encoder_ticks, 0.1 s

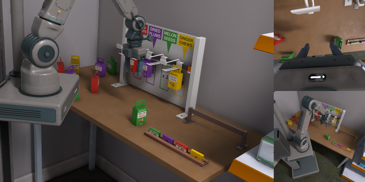R joints -39 21 -4 121 3 35 -11, 409 254 200, 5 4 -100, 69 -72 1, 72. Torso joints 565. Base. Camera 458 -1290 707, -2 93 -36, 100 5 8
1600,2290,2002,3421,2080,2444,1927,72,565,0,0,2048

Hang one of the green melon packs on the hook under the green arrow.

1531,2264,2007,3485,2073,2411,2022,72,565,0,0,2048
